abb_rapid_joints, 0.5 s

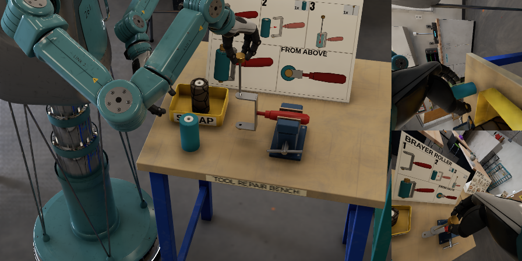R joints 63 41 -46 108 62 -81 17, 508 -159 277, 1 0 -100, 81 59 1, 18, tips 13 30 124, 24 63 125, 6 63 124. L joints 49 18 -97 117 0 -49 -9, 307 -112 92, 70 -24 -67, 33 95 0, 67, tips 15 -6 124, 21 -87 126, 4 -88 126. Torso joints 398. Base. Camera 494 -1429 1245, -6 72 -69, 100 4 -5
T_ROB_R: MoveAbsJ [63.2,40.8,-46.4,108.1,61.8,-81.3,16.6], vmax, fine, tool0;
T_ROB_R: g_MoveTo 18.2;
T_ROB_R: Set_thumb [13.3,29.8,124.4];
T_ROB_R: Set_index [23.6,63.3,124.9];
T_ROB_R: Set_middle [5.8,62.6,124.5];
T_ROB_L: MoveAbsJ [48.8,18.2,-97.3,117.3,0.4,-48.8,-9.0], vmax, fine, tool0;
T_ROB_L: g_MoveTo 66.8;
T_ROB_L: Set_thumb [14.5,-5.7,124.4];
T_ROB_L: Set_index [21.3,-87.3,125.7];
T_ROB_L: Set_middle [3.8,-87.8,125.8];
Set_torso [397.6];
Set_base [0.0,0.0,0.0];

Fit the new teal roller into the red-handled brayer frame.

T_ROB_R: MoveAbsJ [63.3,40.7,-46.4,108.1,61.9,-81.4,16.6], vmax, fine, tool0;
T_ROB_R: g_MoveTo 3.4;
T_ROB_R: Set_thumb [16.3,45.8,120.4];
T_ROB_R: Set_index [22.2,54.7,122.2];
T_ROB_R: Set_middle [5.7,56.8,122.2];
T_ROB_L: MoveAbsJ [49.2,9.7,-98.2,103.9,-1.1,-39.8,-11.5], vmax, fine, tool0;
T_ROB_L: g_MoveTo 67.0;
T_ROB_L: Set_thumb [14.6,-5.8,124.4];
T_ROB_L: Set_index [21.3,-87.5,125.7];
T_ROB_L: Set_middle [3.8,-88.8,125.8];
Set_base [0.1,-0.2,0.0];
